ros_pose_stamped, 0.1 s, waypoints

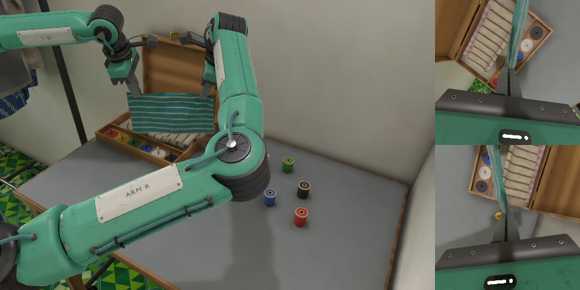R 653 -368 219, 13 36 -93, 95 24 22, 2. L 603 -183 217, 25 -8 -97, -94 -25 -22, 2. Base. Camera -118 -672 676, 75 26 -61, 33 -95 0
right_pose: {position: {x: 0.6526, y: -0.3676, z: 0.2191}, orientation: {x: -0.589, y: -0.785, z: -0.183, w: 0.058}}
right_gripper: {position: 0.0018}
left_pose: {position: {x: 0.6033, y: -0.1834, z: 0.2174}, orientation: {x: -0.779, y: 0.612, z: -0.123, w: 0.046}}
left_gripper: {position: 0.0018}
base: {forward: 0.0000, left: 0.0000, turn_left: 0.000}

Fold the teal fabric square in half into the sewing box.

right_pose: {position: {x: 0.6653, y: -0.3457, z: 0.2180}, orientation: {x: -0.610, y: -0.752, z: -0.247, w: 0.007}}
right_gripper: {position: 0.0023}
left_pose: {position: {x: 0.6370, y: -0.1580, z: 0.2158}, orientation: {x: -0.738, y: 0.648, z: -0.151, w: 0.114}}
left_gripper: {position: 0.0013}
base: {forward: 0.0000, left: 0.0000, turn_left: 0.002}
